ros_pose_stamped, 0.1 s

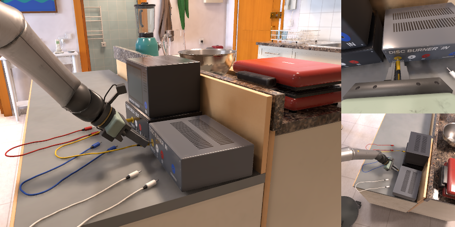R 453 -567 45, -4 -74 -67, -100 6 0, 11. Base. Camera -258 -346 370, 87 -38 -31, -41 -91 -2
pose: {position: {x: 0.4527, y: -0.5668, z: 0.0453}, orientation: {x: 0.627, y: -0.665, z: 0.279, w: 0.295}}
gripper: {position: 0.0112}
base: {forward: 0.0000, left: 0.0000, turn_left: 0.000}

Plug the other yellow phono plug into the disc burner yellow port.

pose: {position: {x: 0.4514, y: -0.5759, z: 0.0453}, orientation: {x: 0.627, y: -0.665, z: 0.280, w: 0.295}}
gripper: {position: 0.0002}
